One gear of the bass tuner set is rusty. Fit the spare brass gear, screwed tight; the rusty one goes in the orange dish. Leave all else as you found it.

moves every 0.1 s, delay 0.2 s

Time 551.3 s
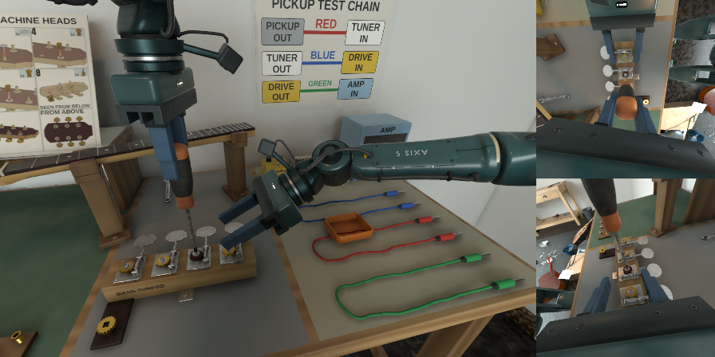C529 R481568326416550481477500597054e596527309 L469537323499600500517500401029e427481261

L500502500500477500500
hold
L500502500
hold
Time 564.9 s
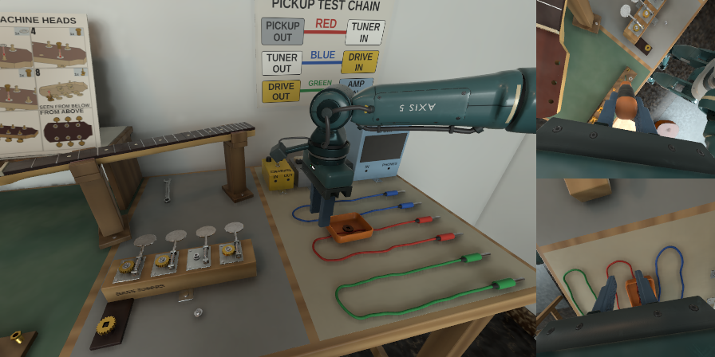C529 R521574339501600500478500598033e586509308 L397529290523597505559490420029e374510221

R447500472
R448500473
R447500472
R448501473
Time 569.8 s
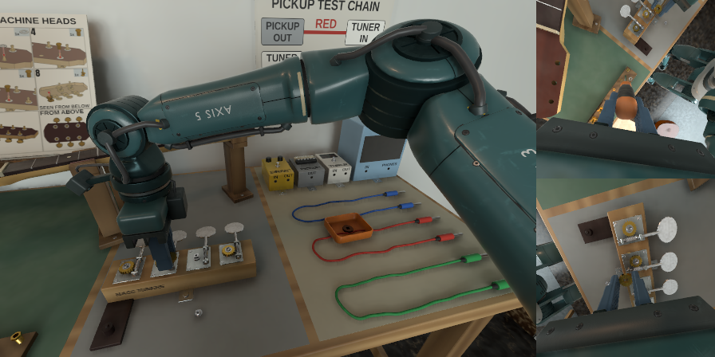C529 R464574319500600500478500598023e539507311 L397529290523597505559490420029e374511221

R502507502
hold
R500501500
hold
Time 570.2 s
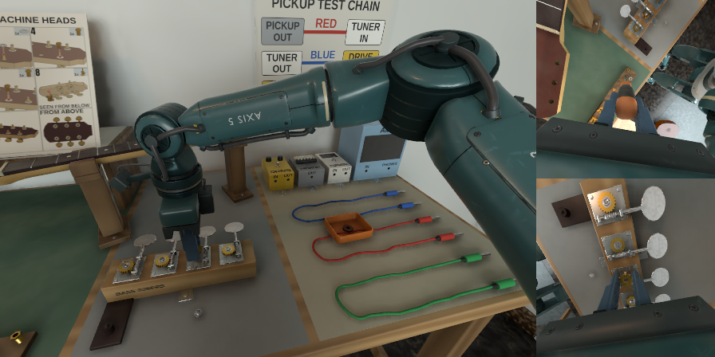C529 R469577323500600500478500598023e541508312 L397529290523597505559490420029e374510221

hold
hold
R500502500
R500504500
R500505500
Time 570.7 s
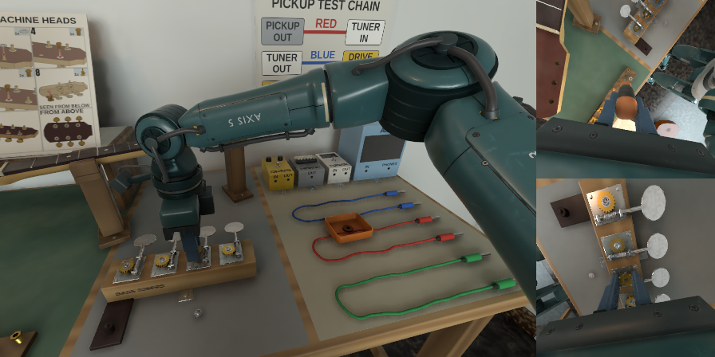C529 R469578323500600500478500598023e541508313 L397529290523597505559490420029e374510222

R500505500
R500505500
R500505500
R500503500
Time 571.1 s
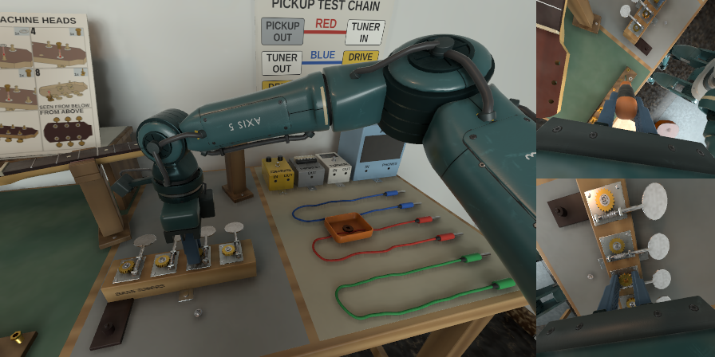C529 R469580323500600500478500598023e541509313 L397529290523597505559490420029e374510221

hold
hold
R500502500500500500510
R500502500500500500508
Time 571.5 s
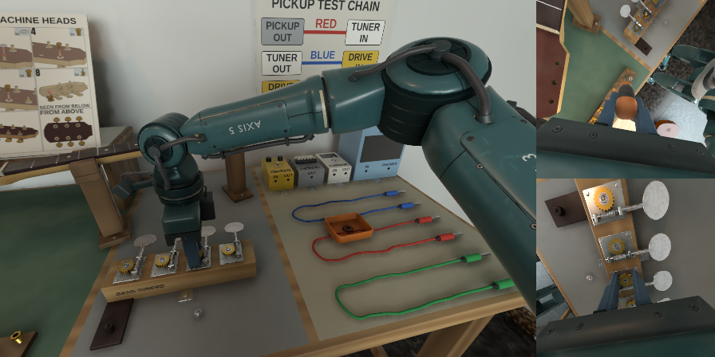C529 R469580324500600500478500598023e541510313 L397529290523597505559490420029e374511222

R500501500
hold
R500495499
R501488498
R503484488
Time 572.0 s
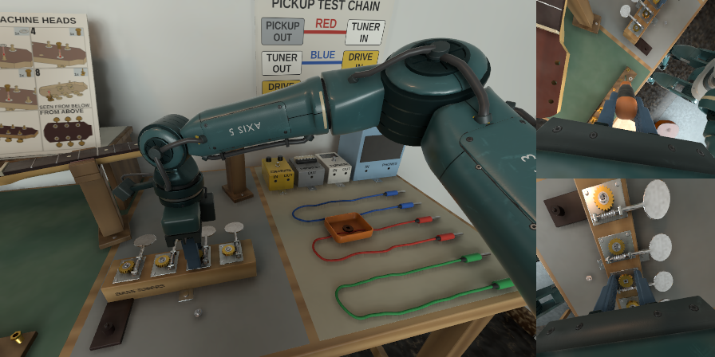C529 R469581323500600500478500598031e541509313 L397529290523597505559490420029e374511221

R506486471
R508496459500500500495
R509508455
R508518466499500500496e501495497
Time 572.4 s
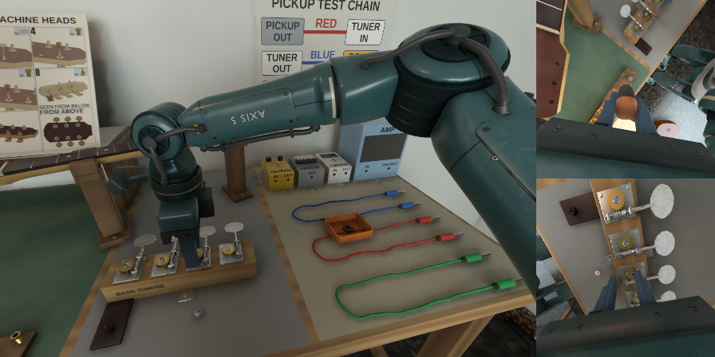C529 R470576315500600500478500598030e544505311 L397529290523597505559490420029e374510221

R505521482
R502517494
R500510499
hold
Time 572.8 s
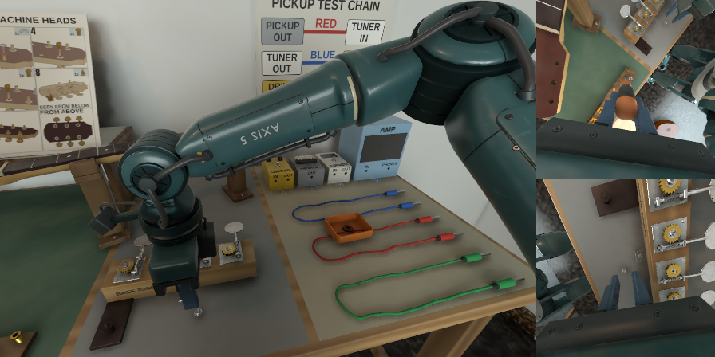C529 R473582304500600500478500598022e544504311 L397529290523597505559490420029e374510222

hold
hold
R500505500
R500510499
R500513499
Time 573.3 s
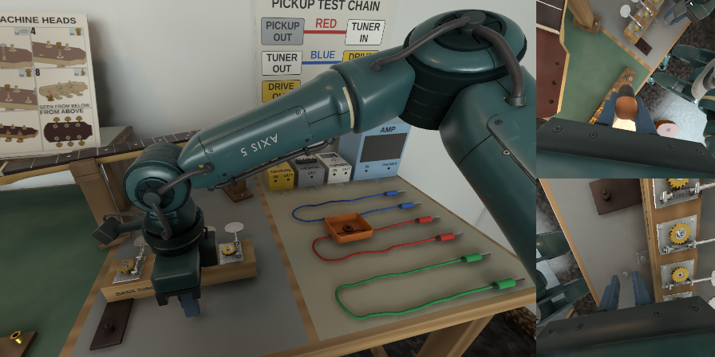C529 R473584304500600500478500598022e543505311 L397529290523597505559490420029e374510222

R500513500
R500511500
R500509500
hold
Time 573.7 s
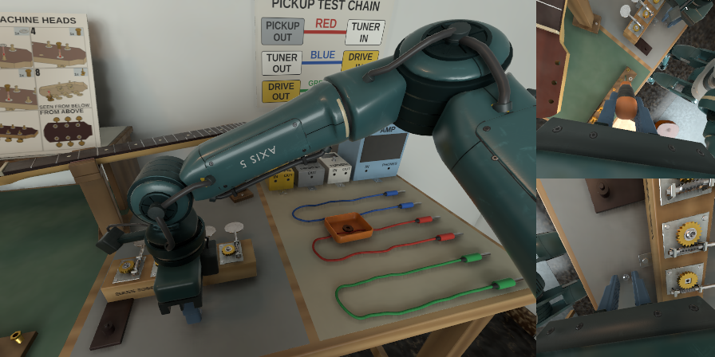C529 R473589304500600500478500598022e542507312 L397529290523597505559490420029e374510222

hold
hold
R500500500500500500495
hold
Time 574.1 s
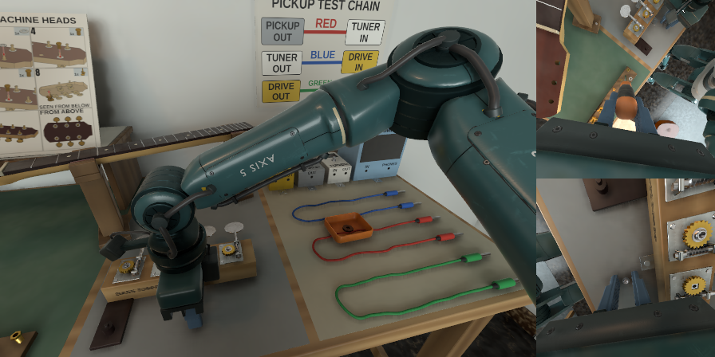C529 R473591304500600500478500598022e542508312 L397529290523597505559490420029e374510222

R500500500500500500495
R500500500500500500495
R500500500500500500496
R500500500500500500497
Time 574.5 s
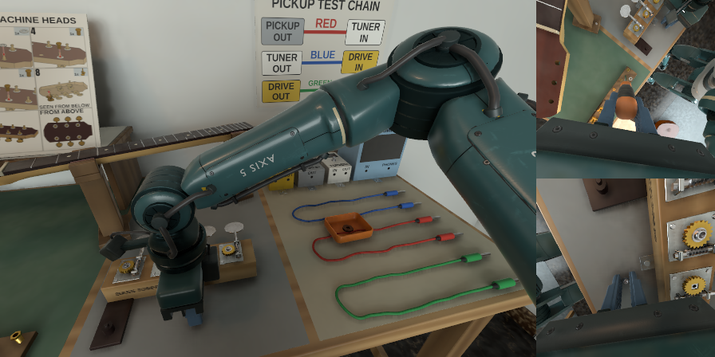C529 R473591304500600500478500598012e542508312 L397529290523597505559490420029e374510222

hold
R500500500500500500497
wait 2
R500492500
R500482501
R499468505
R498461510
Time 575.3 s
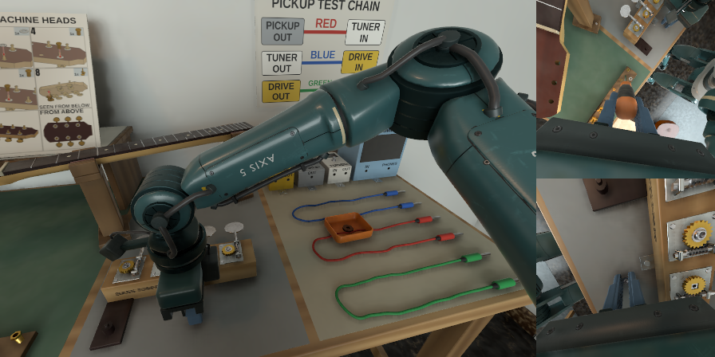C529 R473589304500600500478500598011e543506312 L397529290523597505559490420029e374510221

R496465521
R493477532
R492492540e493506503
R491502539
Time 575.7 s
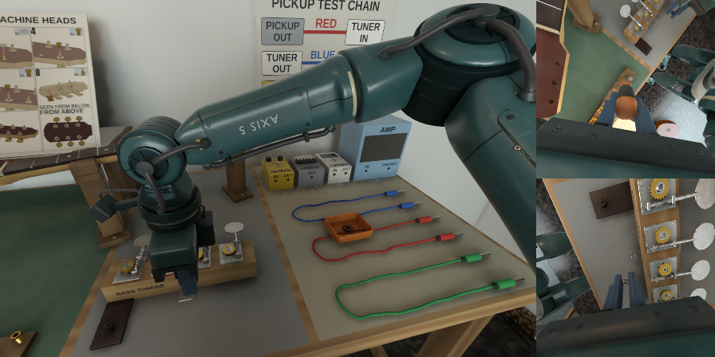C529 R472575310500600500478500598011e545504311 L397529290523597505559490420029e374510222

R494508526
R497510512501500500500
R499506504
R500502501
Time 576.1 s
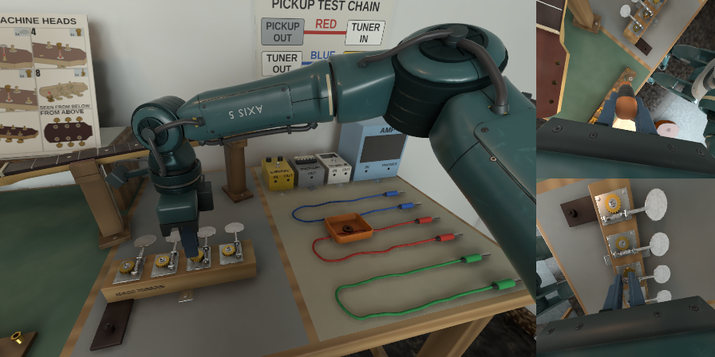C529 R469576323500600499478501598011e541508312 L397529290523597505559490420029e374511221

hold
hold
R501502500
R501505500
R500506500
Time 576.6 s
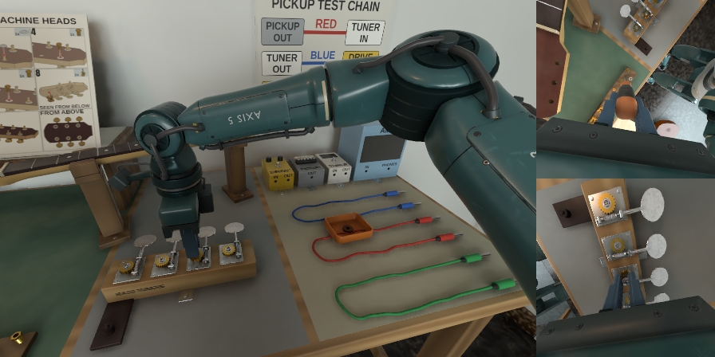C529 R468577323500600500478500598011e541508312 L397529290523597505559490420029e374511221

R500504500
R500503500
R500503500
hold
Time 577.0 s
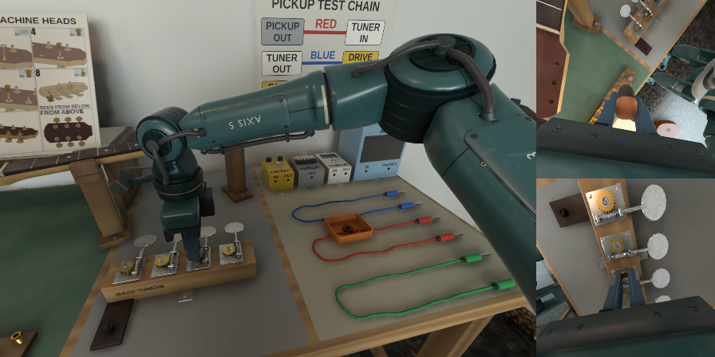C529 R469579323500600500478500598011e541509313 L397529290523597505559490420029e374511221

hold
R500500500
R500498500
R499497500
R498498499
R499501499
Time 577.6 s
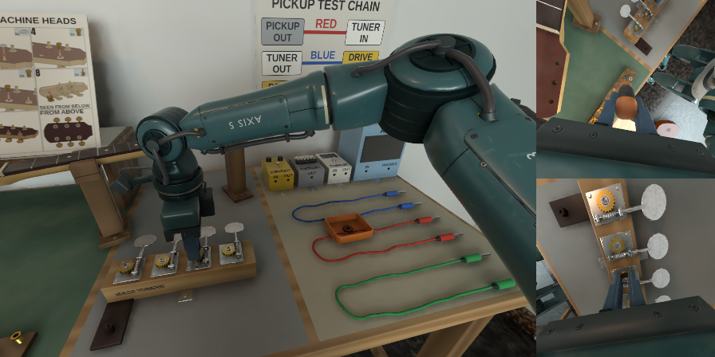C529 R468578323500600500478500598011e541509313 L397529290523597505559490420029e374511221

R500503500
R500504500
R500503500
hold
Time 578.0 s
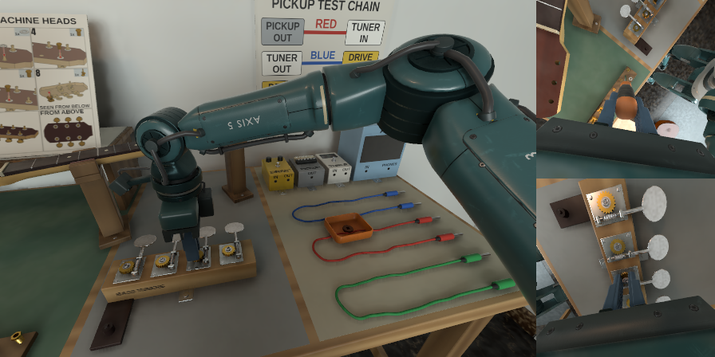C529 R468579323500600500478500598011e541509313 L397529290523597505559490420029e374511221

hold
R499500500500500500509
hold
hold
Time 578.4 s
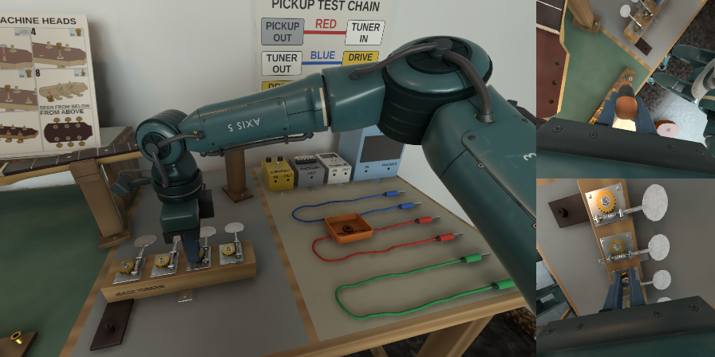C529 R468579323500600500478500598012e541509313 L397529290523597505559490420029e374511221

hold
hold
R501497500
R501493500500500501500 L501499501
R500487500499500507500 L509499504499499501500
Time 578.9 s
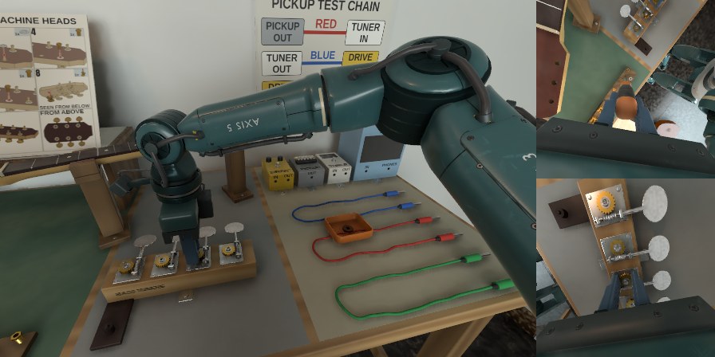C529 R468579323500600500478500598020e541509313 L397529290523597505559490420029e374511221

R501483501497500515534 L520498509499497503500
R508483502494500524500 L538498516498496505500
R515486503492500531500 L552497523498495505500
R520491504491500536500 L564497529498494506500e530463533
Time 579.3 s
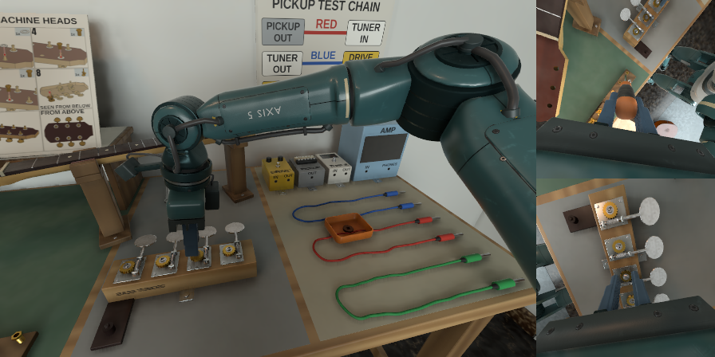C529 R469573324481598496478500597030e553510315 L405529293519598504562491422029e377506225

R523494505492500536500 L570497531498493506500e539461538
R521495504492500535500 L570498530498493506500e545465541
R517495503492499534500 L570498531498494505500e551470543
R512496503493500529500 L571499532498494505500e562470540
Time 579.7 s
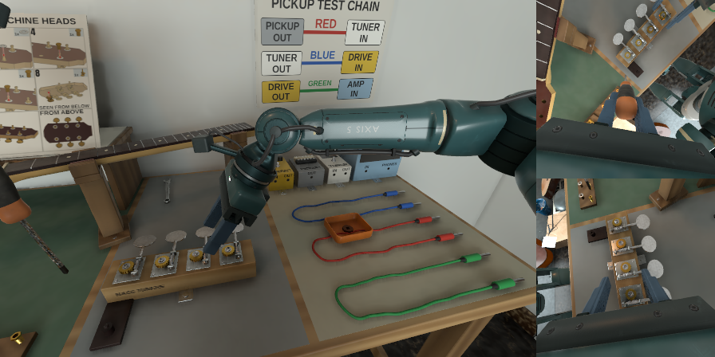C529 R477570325436576485478500597054e585526315 L432527306510600502570495429029e392491241

R508496502495500521500 L569500531498494505500e574470532
R504497501497500512500 L563505528499495505500e576476525
L553510524500496504500e565487519
L532514515e539495512
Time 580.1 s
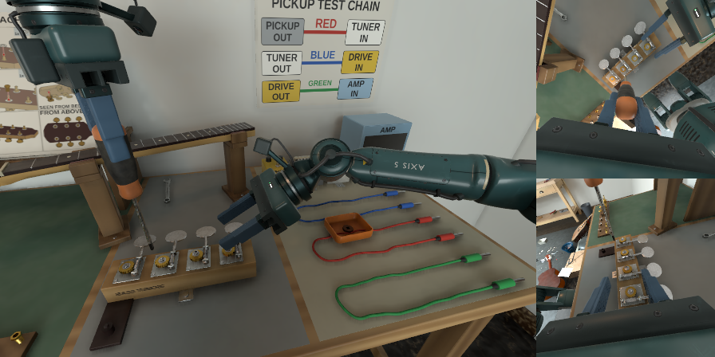C529 R481568326416550480477500597054e598541310 L460528318501600499576498435029e420479255

L513515507e516499505
L503510502
hold
hold
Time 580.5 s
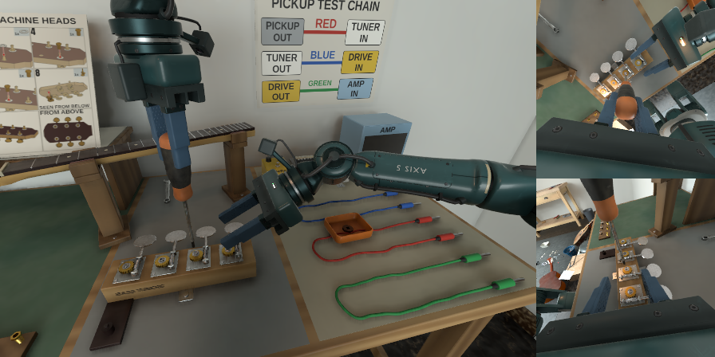C529 R481568326416550480477500597054e598542310 L469534322500600499577500436029e431478259

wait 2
L499503501
L499506501
L499507501
L500506501
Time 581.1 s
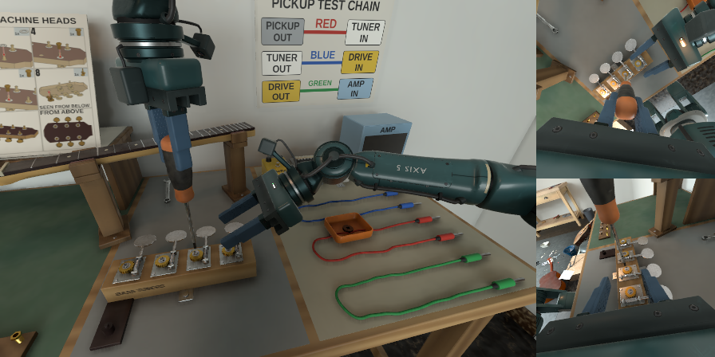C529 R481568326416550480477500597054e598542310 L469534323500600499577500436029e430479259

L500505500
L500504500500502500500
L500503500500515500500
L500503501500530500500
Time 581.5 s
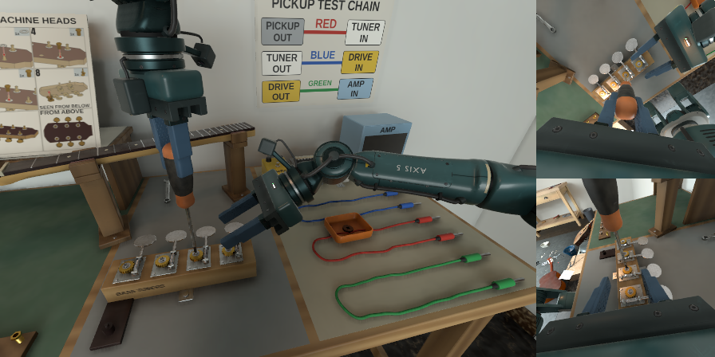C529 R481568326416550480477500597054e598542310 L469536323500600499577500436029e430479260

L499503501500546500500
L499502500500556500500
L499502501500562500500e484512509
L500502501500562500500
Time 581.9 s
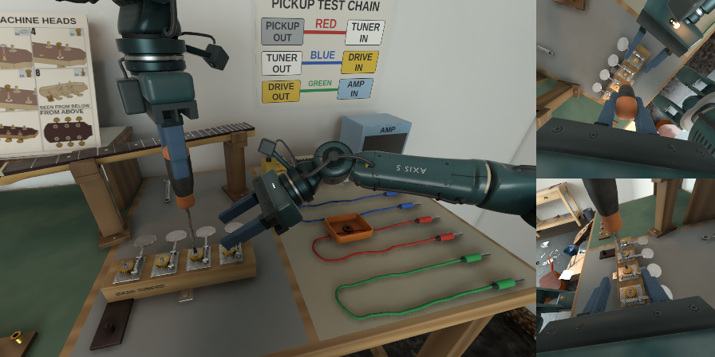C529 R481568326416550480477500597054e598542310 L469537323499600499538500408029e425482263

L500502501500563500500
L500502501500564500500
L499502501500562499500
L500502501500563499500e489514509
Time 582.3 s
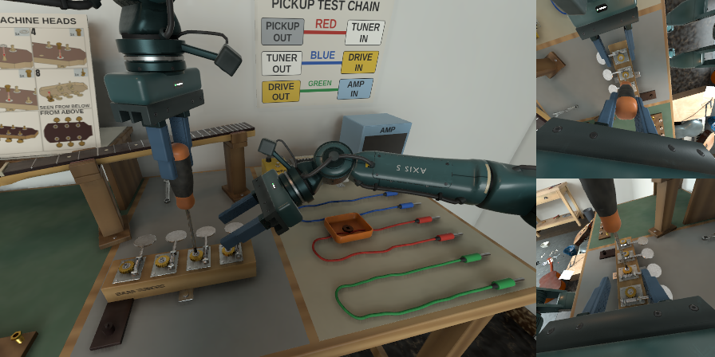C529 R481568326416550480477500597054e598542310 L469537323499600500453499412029e420488267

L500502500501563500500
L501502500501563500500
L500502501500563500500
L500502501500562500500
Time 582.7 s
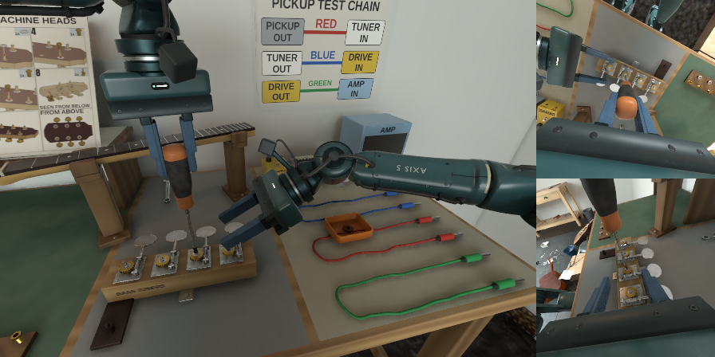C529 R481568326416550480477500597054e598542310 L469537323499600501402499481029e416494271

L500502501500562500500
L500502500501563500500e494513507
L500502500501563500500
L500502500501562500500
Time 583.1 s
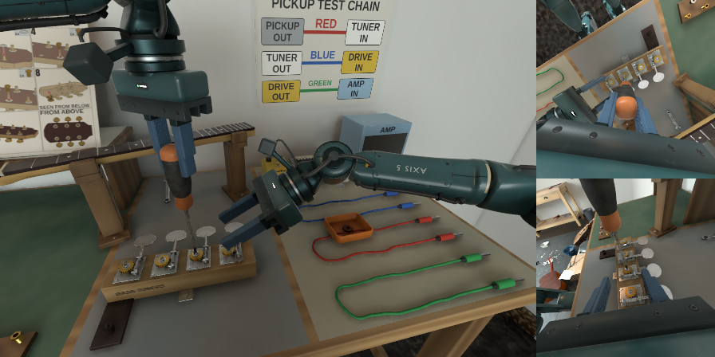C529 R481568326416550480477500597054e598542310 L469537323500600500424500565029e414500275

L500502501500563500500
L500502501500563500500e498509505
L500502500501563500500e498502501
L500502500501564500500e498501500
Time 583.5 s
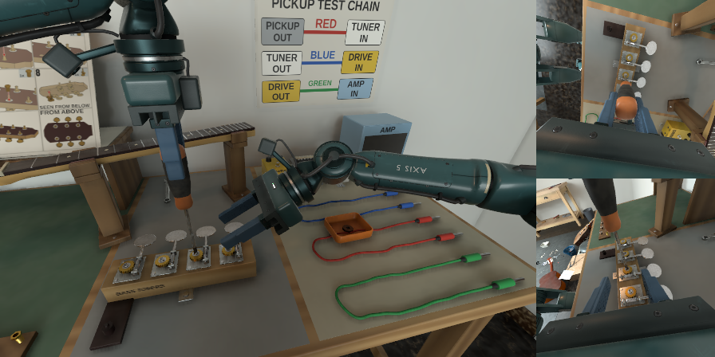C529 R481568326416550480477500597054e598542310 L469537323500600500501500600029e413504278

L500502500501563500500e499500499
L500503501500563500500e499501500
R500500500 L500503500501563500500e499500500
L500503500501562500500e499502501
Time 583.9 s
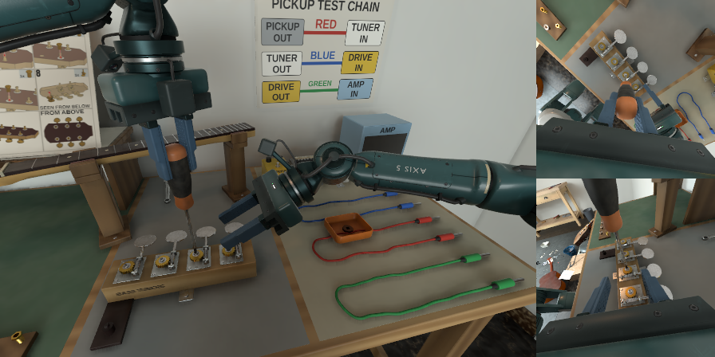C529 R481568326416550480477500597054e598542310 L469537322500600500579500561029e413504278

L499503500500562500500e499501499
L499503501500561500500
L500503501500554500500
L500503501500542500500e498507504
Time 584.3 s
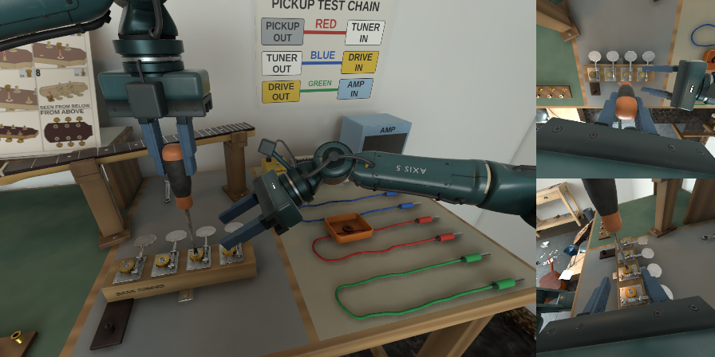C529 R481568326416550480477500597054e598542310 L468537322500600500598500478029e412505278

L500503500500524500500
L500503500
L500503500500502500500
hold
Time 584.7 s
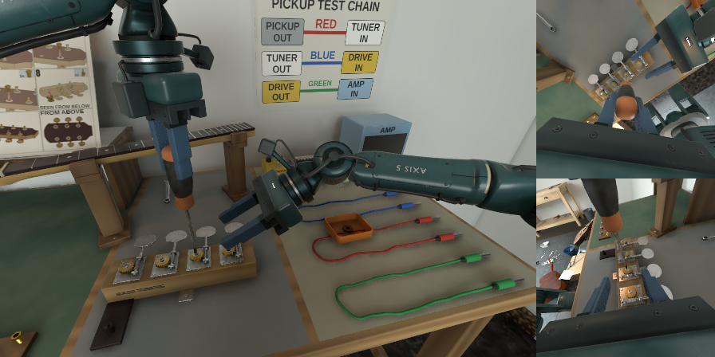C529 R481568326416550480477500597054e598542310 L468537322499600500575500434029e412506279

L500502501
L500499501
L500495500500498500500
L500492500500486500500
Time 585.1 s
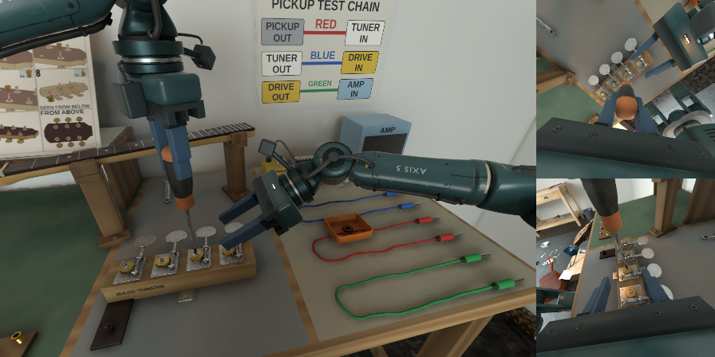C529 R481568326416550480477500597054e598542310 L468537322499600499575500434029e412506279

L500492500500471500500
L501495500500456500500
L501496500500447499500e502487492
L501497500500443499500e502486491
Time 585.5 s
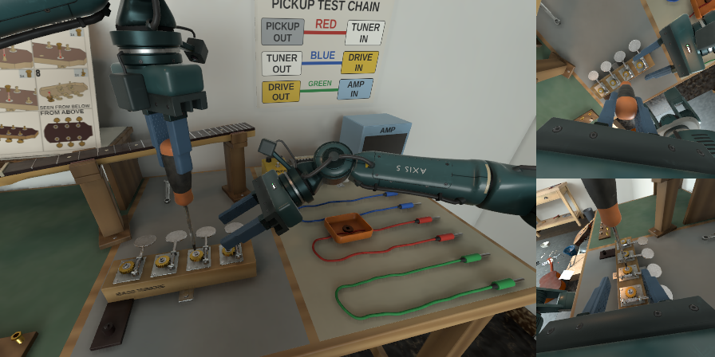C529 R481568326416550480477500597054e598542310 L468535322500600499590500457029e413504278

L500498500500441499500
L500500500500440500500
L500500501499440500500e504487491
L501500501500441500500
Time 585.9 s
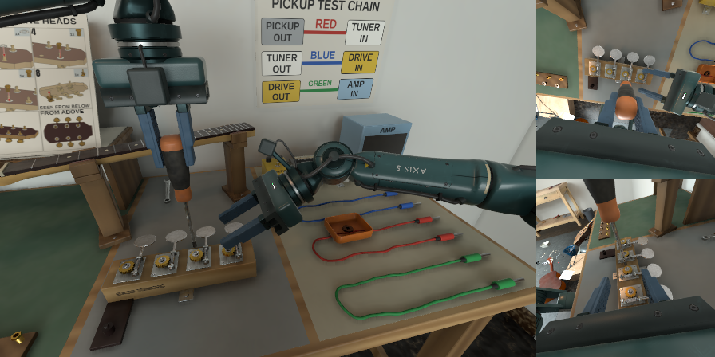C529 R481568326416550480477500597054e598542310 L469534322500600500593500537029e414499274

L501499501500440500500
L500500500500441500500e505487490
L499500500500441499500
L500500500500441499500
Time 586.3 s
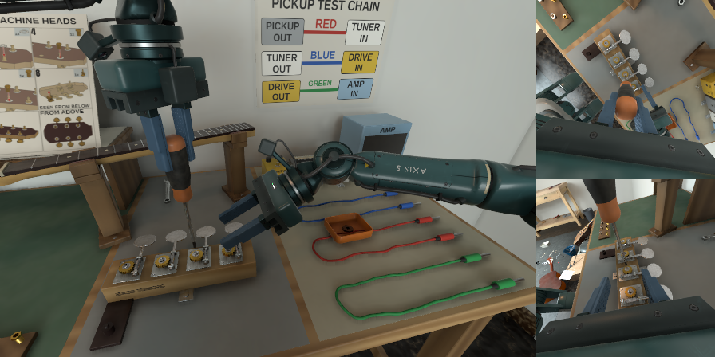C529 R481568326416550480477500597054e598542310 L469534323500600500533500594029e417493271

L500500501500441500500e509486490
L500499501500442500500
L500499500500442500500
L499500500500441500500e513486489
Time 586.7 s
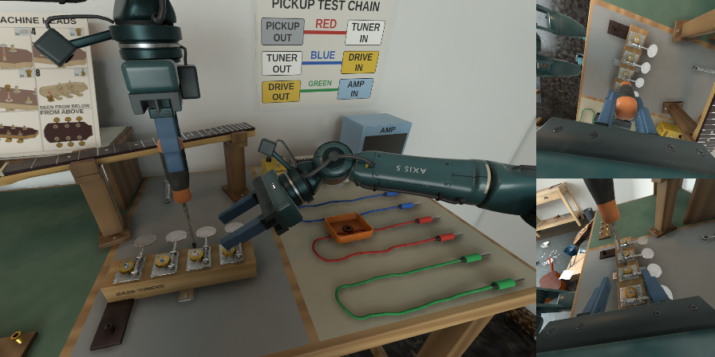C529 R481568326416550480477500597054e598542310 L469534323500600500451500587029e420488267

L499500500500441500500
L500499500500441500500
L500500500500441500500e510492494
L499500500500440500500e506496497
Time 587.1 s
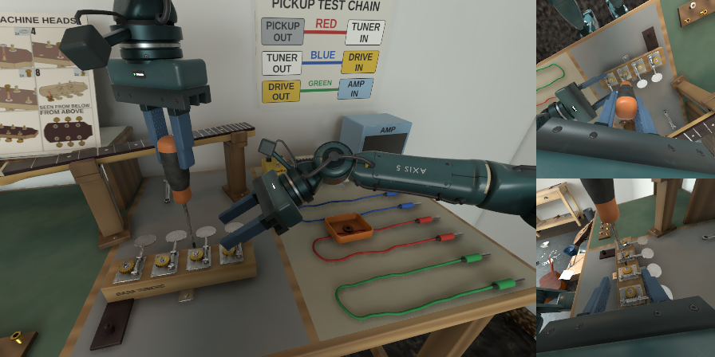C529 R481568326416550480477500597054e598542310 L469534323500600501402500521029e424482262

L500500500500440500500e502499499
L500500500500440500500e502500500
L500500500500441500500e501500501
L499499499500441500500e499501501
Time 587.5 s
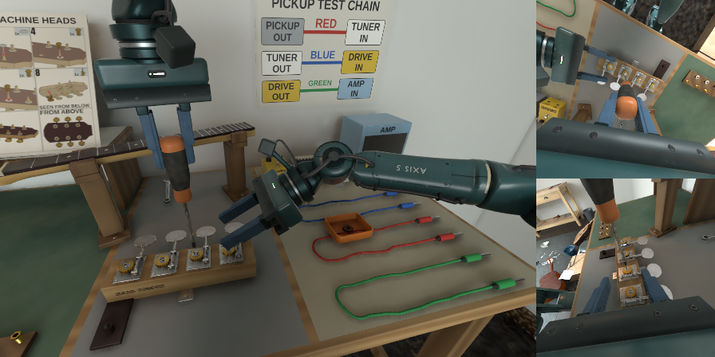C529 R481568326416550480477500597054e598542310 L469534323500600501420500440029e426481261

L500499499500440500500e500500501
L500500500500440500500e502499500
L501500500500441500500
L500500500500440500500
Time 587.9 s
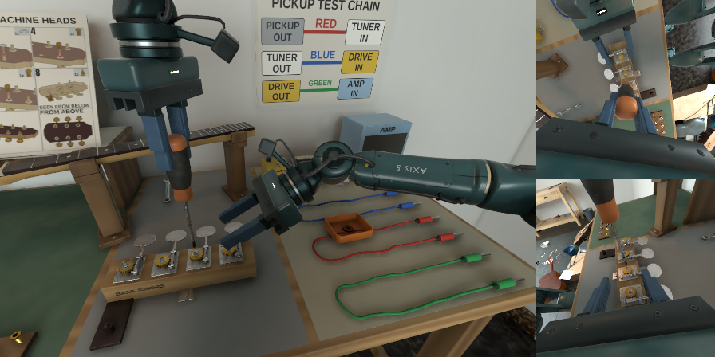C529 R481568326416550480477500597054e598542310 L468534323499600500492500400029e427481262

L500499499500444500500
L500499500500458500500
L500500500500475500500
L500500500500489500500
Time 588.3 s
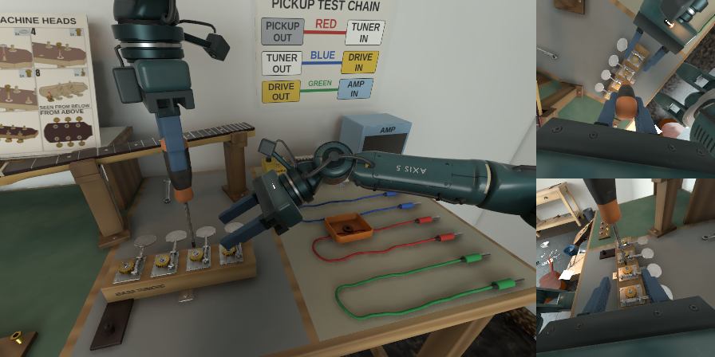C529 R481568326416550480477500597054e598542310 L468534323499600500567500426029e432478258

L500500500
hold
hold
L500503500
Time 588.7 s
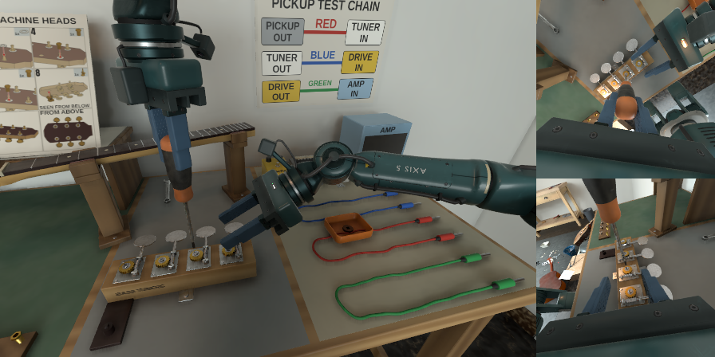C529 R481568326416550480477500597054e598542310 L469534323499600499577500436029e433478258

L501506500
L501507500
L500507500
L500506500
L500504500500502499500
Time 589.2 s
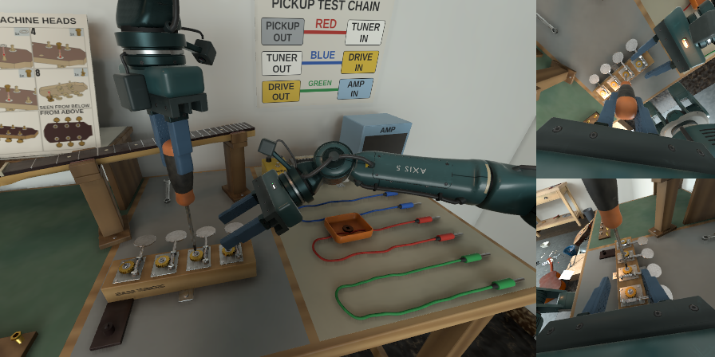C529 R481568326416550480477500597054e598542310 L469536323499600499577500436029e433478258

L500503500500515499500
L500503501500530500500
L500503501500546500500
L500503501500556499500
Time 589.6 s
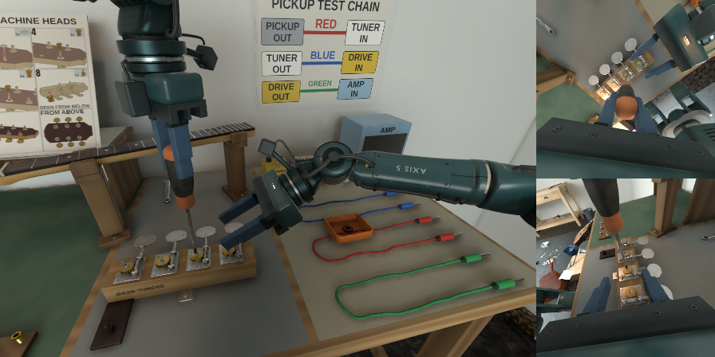C529 R481568326416550480477500597054e598542310 L469537323500600499568500427029e430479260

L499503501500562499500e482512509
L500502501500563499500
L500502501501563500500
L500502501501563499500
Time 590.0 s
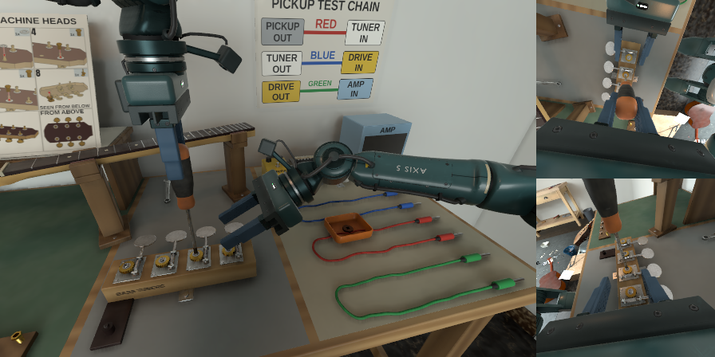C529 R481568326416550480477500597054e598542310 L469537323499600499496499400029e424484264

L500502501500563499500
L500502501500563500500
L501502501501563500500e490513509
L500502500501563499500
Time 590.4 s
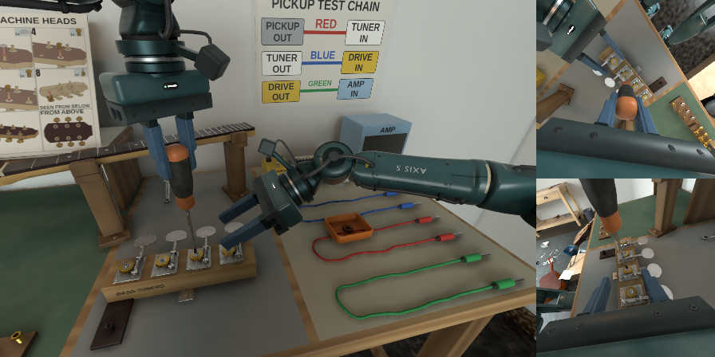C529 R481568326416550480477500597054e598542310 L469537323499600500420499440029e419490269

L500502501501562499500
L500502501500563500500
L500502501500564500500
L500502500501564500500e494513507
